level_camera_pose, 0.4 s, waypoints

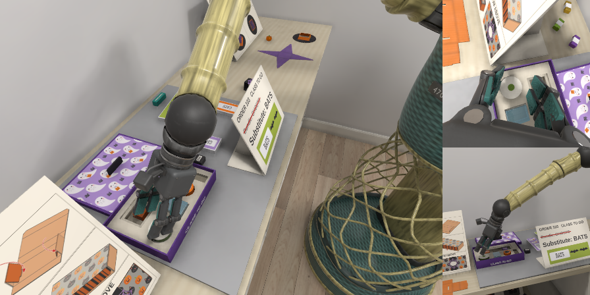R -148 470 261, -40 86 -31, -61 0 79, 55. Base. Camera 561, -1 71 70, 100 2 0
R463617315460586469439500579055 B500500500

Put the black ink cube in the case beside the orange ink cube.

R469607334460582458427500568055
